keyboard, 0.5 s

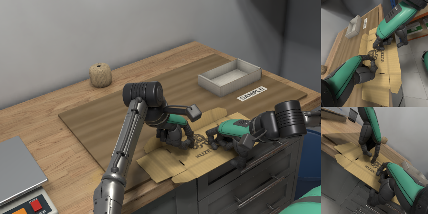R 102 579 669, -22 97 10, -61 -22 76, 30, tips 15 15 107, 16 77 107, 6 44 74, -10 40 65, -21 40 58. L -14 552 657, -7 99 -13, -48 -14 -86, 0, tips 33 -78 94, 29 -110 121, 5 -40 64, -10 -37 59, -22 -38 55. Base. Camera 583, -5 53 85, 100 9 0

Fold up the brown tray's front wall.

R> a9 r12 w12 thumb 2 3 0 index 0 1 -1 ring 0 1 1 little 0 -1 0
